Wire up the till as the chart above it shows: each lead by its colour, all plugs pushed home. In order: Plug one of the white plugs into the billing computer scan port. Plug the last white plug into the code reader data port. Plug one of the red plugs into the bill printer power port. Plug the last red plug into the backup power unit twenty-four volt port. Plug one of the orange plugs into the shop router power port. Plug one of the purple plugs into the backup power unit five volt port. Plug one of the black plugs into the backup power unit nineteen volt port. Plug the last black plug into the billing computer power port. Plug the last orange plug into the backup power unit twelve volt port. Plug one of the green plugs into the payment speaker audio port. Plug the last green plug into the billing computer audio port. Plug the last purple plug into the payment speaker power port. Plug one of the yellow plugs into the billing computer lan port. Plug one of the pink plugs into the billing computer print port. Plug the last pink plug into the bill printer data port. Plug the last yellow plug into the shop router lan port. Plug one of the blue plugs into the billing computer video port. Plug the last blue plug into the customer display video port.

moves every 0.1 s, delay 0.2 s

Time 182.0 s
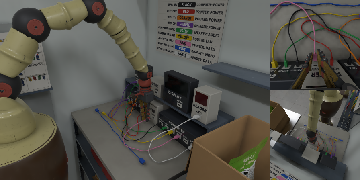C522 R517647501505600505446499584016e457499455

R503498501
R501499500
hold
hold
hold
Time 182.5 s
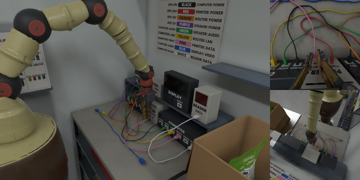C522 R519646502506600505446499584016e458500456

hold
R502498499
R503497499
R504497500
R503498501
R503498501
R504498502
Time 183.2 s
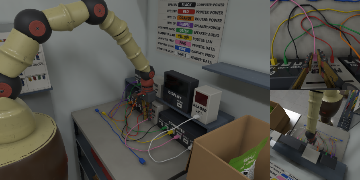C522 R520646503506600505446499584016e459501456

R507498503
R509498504
R511498506
R513498507
hold
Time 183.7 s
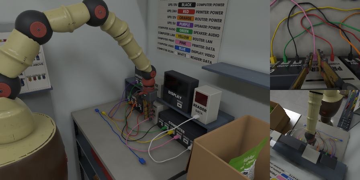C522 R522646504504600504446499584016e460503457

hold
R504498501
R499498498
hold
hold
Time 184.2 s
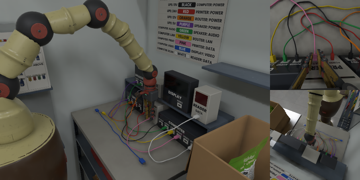C522 R523646504504600504445499584016e460503457

hold
R500497499500500499510
R500497499500500499509
hold
hold
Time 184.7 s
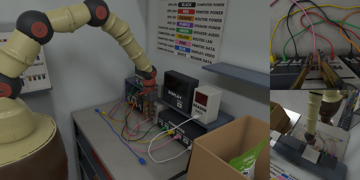C522 R523646504505600505445499584016e460502457

hold
hold
hold
hold
hold
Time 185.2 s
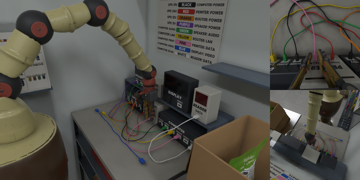C522 R523646504506600505446499584025e459502457

R495489495
R488480492500499500496
R475476487500495500500
R463481481500489501500
R456489478500481501500
R454496478500475501500
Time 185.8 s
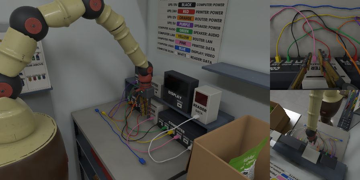C522 R513638500506600505439499579024e452492452

R452500479499473501500
R452499481499472500500
R451498486500471500500
R449498492500472501500
R450498502499472501500
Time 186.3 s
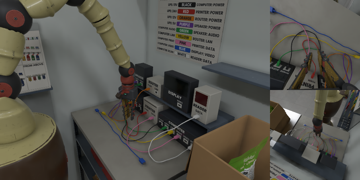C522 R488638490504600507409500541021e441482447

R453499513499472501500
R458499525500472501500
R463499533500472501500
R469498540500471501500
R473499543501471501500
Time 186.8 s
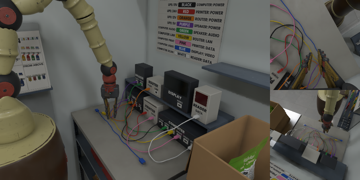C522 R466638497500600507400500496021e431479451

R477498545501472501500
R480498546501473500500
R487501543501476500500
R494505538501481501500
R499509528501488501500
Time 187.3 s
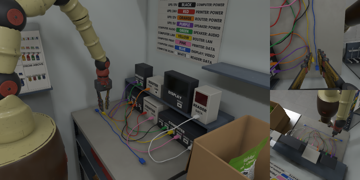C522 R453638523497600505417500444021e424485465

R500511517501494500500
R498509507
R498504502
hold
hold
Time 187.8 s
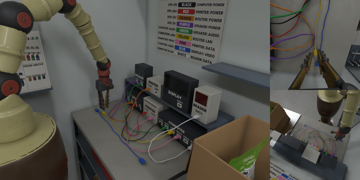C522 R452643532496600505425500434021e424491472

hold
R500499499
R500500499
R499506498
R499513498500500501500
R499518498
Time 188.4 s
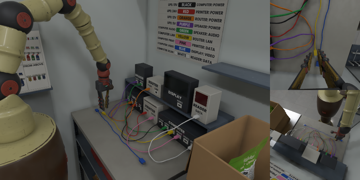C522 R452644532496600505425500434021e425492473

R500518499
R500515498500499500500
R500510499
R500506499
R499503498
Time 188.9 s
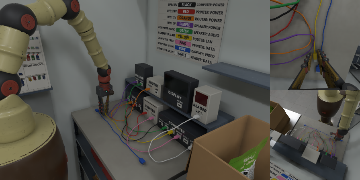C522 R452654532495600505425499434021e427498476

R499501498
hold
R500501499501500500486
hold
hold
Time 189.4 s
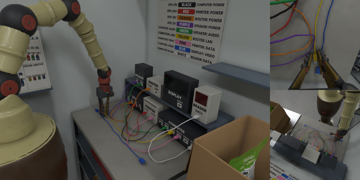C522 R452655532495600505425499434021e427499477

hold
R500501499
hold
hold
hold
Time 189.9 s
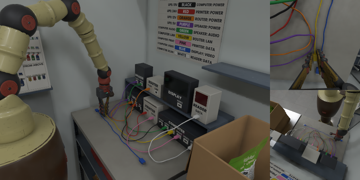C522 R452655532495600505425499434014e428499477

hold
hold
R499490496500501500500
R498480490500504500500
R494470474500512500500
R491468457500519500500
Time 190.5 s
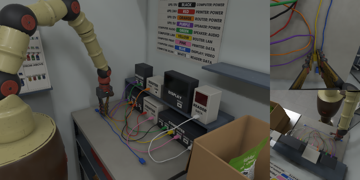C522 R452652531495600505423499436014e427496475

R495468447500524500500
R504471444499526500500
R515474444499527501500
R524475447499527501500
R532474453498527501500
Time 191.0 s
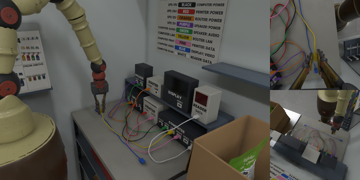C522 R452637505498600508404500473014e423478455

R539471461498528500500
R547470475498528500500
R553469488499527500500
R557471501499527500500
R558474510499528499500
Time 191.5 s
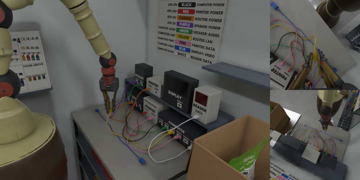C522 R474622488500600508403498523014e427470440

R558479520499528499500
R555483526499527499500
R549487527500524499500
R542490525500521499500
R535492521501518499500
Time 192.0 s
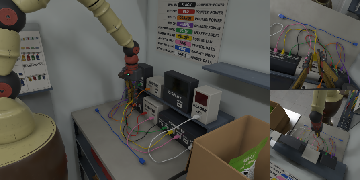C522 R503612499503600505425499566014e438475444

R530494519501515499500
R525496516501511499500
R521497513501507499500
R515498508
R510498505
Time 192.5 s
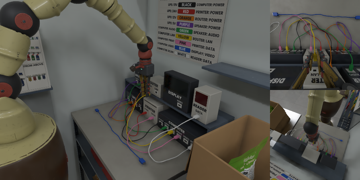C522 R518610509505600505443499582014e447482451

R506498502500500500500
R504498501
hold
R502498500
hold
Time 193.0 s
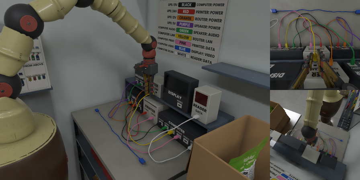C522 R522610512505600505444499583014e449485452

R500498499
hold
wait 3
R501498499
R503498499
R503498500
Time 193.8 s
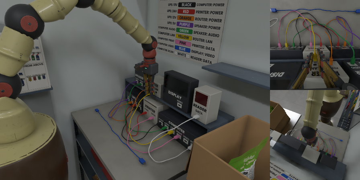C522 R522610512505600505444499583014e449485452

R503498500
R504498501
R505498501
R506498503
R509498504
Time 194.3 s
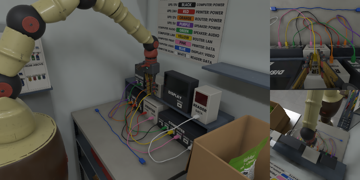C522 R524610513505600505444499583014e450486453

R512498506
R513498507
hold
R508498504
R503498501
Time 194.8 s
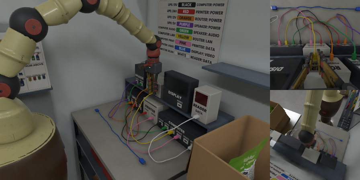C522 R527610514503600503444499583014e454490455

R499498498
hold
hold
hold
R500498498501500499510
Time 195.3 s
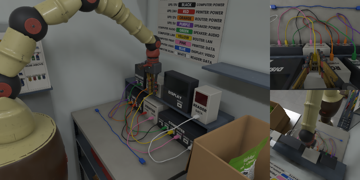C522 R527610514504600504444499583014e452488454

R500498498501500499509
hold
hold
hold
hold
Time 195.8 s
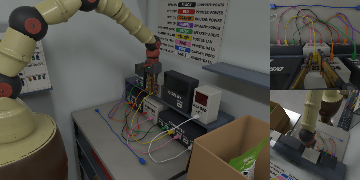C522 R527610514505600505444499583023e452488454

hold
hold
hold
R495489495
R489482489500501500503
R480484477500506499500
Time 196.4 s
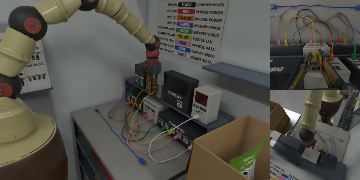C522 R526610514505600505444499583023e451487453

R473496464500513499500
R475506456501520499500
R480513452500526499500
R486518450500529499500
R491519450500530499500
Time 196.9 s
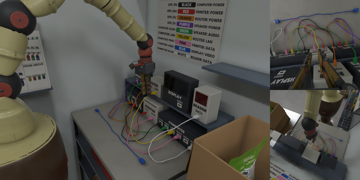C522 R516608498509600505464499593025e442476443

R494519450499530499500
R496519449499529498500
R497519448499529498500
R497518448499529498500
R497519449498529499500
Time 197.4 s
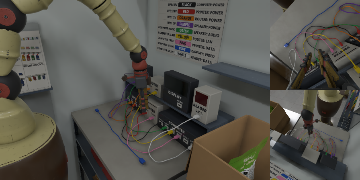C522 R512619472512599499517499598026e441474434

R497520450498530499500
R497521450498530499500
R494522451498529498500
R491523456498526498500
R489523463498522499500
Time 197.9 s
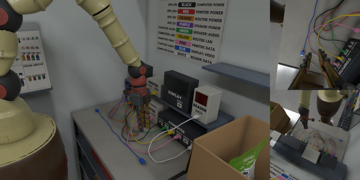C522 R511630446511599491566500575026e446478427

R492520473498514500500
R496517481498507500500
R499511490
R500506496
R500501499
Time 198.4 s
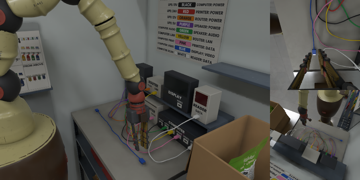C522 R507642430508599485585501553026e451484424

hold
hold
hold
hold
hold
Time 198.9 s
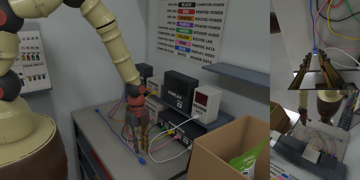C522 R507643430509598485584500554026e451484424

hold
R498498500
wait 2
R499499500
hold
R499503500
R499510499500500499500
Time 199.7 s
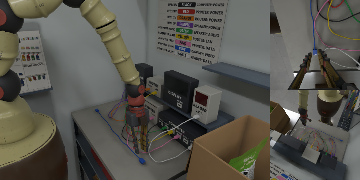C522 R507643430509598485584500554026e451484424

R499516498
R499519498
R500516499
R499513499
R499509499
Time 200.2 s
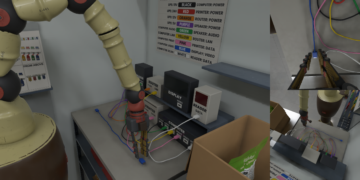C522 R507651430509598485584500554026e455490425

R499505500
R499502500
hold
Re508502505
R498501500499500500484
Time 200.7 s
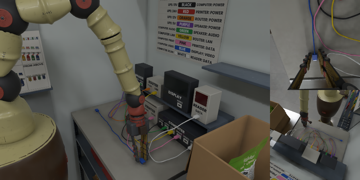C522 R507654430510598485584500553026e456493425

hold
hold
hold
hold
hold
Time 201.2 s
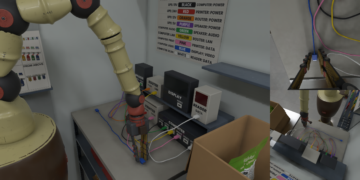C522 R508654430510598485585499553023e457493426

hold
hold
hold
hold
R497491500500498500500
R495482503500495500500
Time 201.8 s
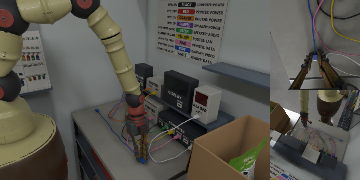C522 R508654430510598485585500553019e457493426

R494477511500488500500
R490478518500481501500
R491481525500476501500
R495483528500473500500
R502486528500472500500
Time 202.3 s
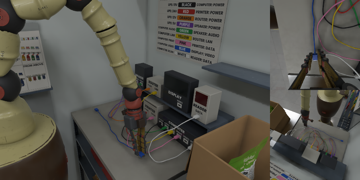C522 R505647434513598486574500567019e451486427

R510488527501472501500
R517491525501473501500
R522493522501473500500
R525494519501472500500
R527495517500472500500
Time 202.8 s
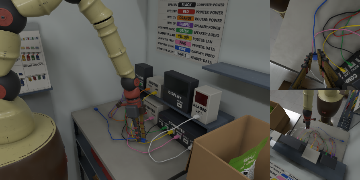C522 R508640449517598494533500594019e449481431

R529496514500472500500
R531497512501472499500
R532498507501472499500
R533499502501472500500
R534499494500476500500
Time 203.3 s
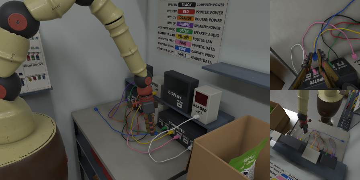C522 R525639459517598504478500597019e459485432

R533499488500481499500
R530499481500488499500
R526499477
R522501476
R521504478500500499500
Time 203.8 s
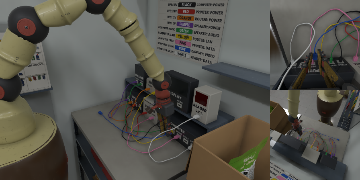C522 R542639454514598510446500584019e468491426

R518510484
R516514492
R511512498
R506506502
R502500503
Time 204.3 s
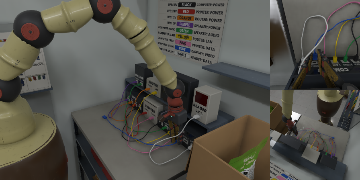C522 R553644445515598510446500584019e475498423

hold
R499498500
hold
hold
hold
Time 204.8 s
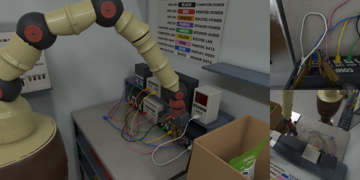C522 R554645446515598510446500584019e475499423

hold
hold
R497498500
hold
R498497501
